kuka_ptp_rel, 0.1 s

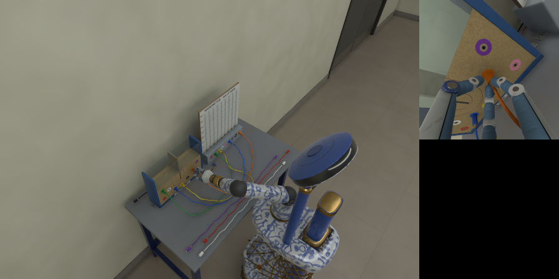R joints -57 57 -46 119 13 -46 -146, 668 132 120, 95 2 -30, -30 -1 -95, 12, tips 0 -20 147, 10 6 150, -9 6 150. Torso joints 568. Base. Camera -269 986 1768, 47 -50 -72, -75 -66 -3

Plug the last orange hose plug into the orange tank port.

PTP_REL {A1 -0.11, A2 -0.12, A3 -0.04, A4 0.42, A5 -0.03, A6 -0.28, A7 0.05}
GRIP(0.0)
SET_base({forward 0.4, left 0.0, turn_left -0.01})
